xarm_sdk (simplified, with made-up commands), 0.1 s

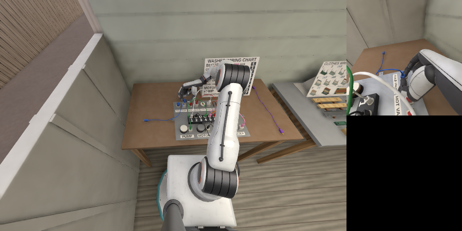R 594 69 66, -58 27 -77, 41 91 0, 1, tips 25 49 155, 26 78 157, 9 64 89, -14 61 79, -31 60 72. Base. Head 0 56. Camera 13 156 751, 55 0 -83, 0 -100 0
arm.set_servo_cartesian([593.6, 69.4, 66.1, 179.7, -39.4, 155.8])
arm.set_gripper_position(4)
arm.move_thumb(24.8, 49.1, 154.6)
arm.move_index(25.9, 78.3, 157.1)
arm.move_middle(9.2, 63.8, 88.5)
arm.move_ring(-14.3, 61.1, 79.4)
arm.move_little(-31.4, 59.5, 72.1)
base.move(0.0, 0.0, 0.0)
head.move(0.0, 56.4)

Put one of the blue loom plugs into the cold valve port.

arm.set_servo_cartesian([594.0, 70.3, 63.7, 179.0, -39.4, 156.2])
arm.set_gripper_position(2)
arm.move_thumb(26.8, 67.1, 145.1)
arm.move_index(29.4, 62.3, 147.6)
arm.move_middle(9.2, 64.8, 86.0)
arm.move_ring(-14.3, 62.1, 76.4)
arm.move_little(-31.4, 60.0, 70.6)
base.move(-0.1, 0.1, 0.0)
